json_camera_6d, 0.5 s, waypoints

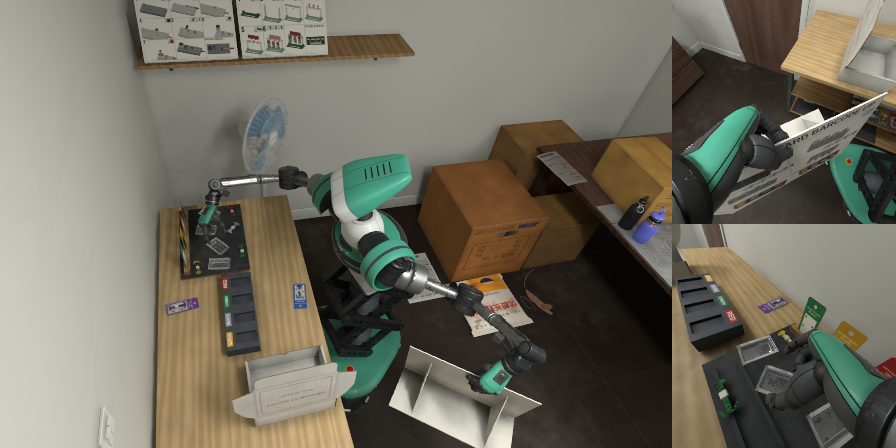R -518 52 1944, 32 84 43, -63 53 -57, 48, tips 15 4 125, 16 90 126, 6 43 75, -10 40 66, -21 39 60. L 431 484 1428, -35 22 91, 54 -75 39, 0, tips 15 -40 124, 20 -52 126, 4 -52 125, -12 -50 121, -28 -48 109. Base. Camera 1553, 7 -70 -71
{"right": {"position": [-0.518, 0.052, 1.944], "rotation": [0.708, 0.093, -0.700, -0.631, 0.530, -0.567], "gripper": 0.048, "thumb": [0.015, 0.004, 0.125], "index": [0.016, 0.090, 0.126], "middle": [0.006, 0.043, 0.075], "ring": [-0.010, 0.040, 0.066], "little": [-0.021, 0.039, 0.060]}, "left": {"position": [0.431, 0.484, 1.428], "rotation": [-0.768, -0.626, -0.137, 0.539, -0.747, 0.389], "gripper": 0.000, "thumb": [0.015, -0.040, 0.124], "index": [0.020, -0.052, 0.126], "middle": [0.004, -0.052, 0.125], "ring": [-0.012, -0.050, 0.121], "little": [-0.028, -0.048, 0.109]}, "base": [0.000, 0.000, 0.000]}

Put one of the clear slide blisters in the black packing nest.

{"right": {"position": [-0.528, 0.094, 1.986], "rotation": [0.705, 0.067, -0.706, -0.626, 0.528, -0.574], "gripper": 0.048, "thumb": [0.015, 0.004, 0.125], "index": [0.016, 0.090, 0.125], "middle": [0.006, 0.043, 0.075], "ring": [-0.010, 0.040, 0.067], "little": [-0.021, 0.039, 0.059]}, "left": {"position": [0.431, 0.484, 1.428], "rotation": [-0.768, -0.625, -0.137, 0.540, -0.748, 0.387], "gripper": 0.000, "thumb": [0.018, -0.069, 0.110], "index": [0.019, -0.033, 0.116], "middle": [0.004, -0.048, 0.123], "ring": [-0.012, -0.047, 0.120], "little": [-0.028, -0.048, 0.108]}, "base": [0.000, 0.000, 0.000]}
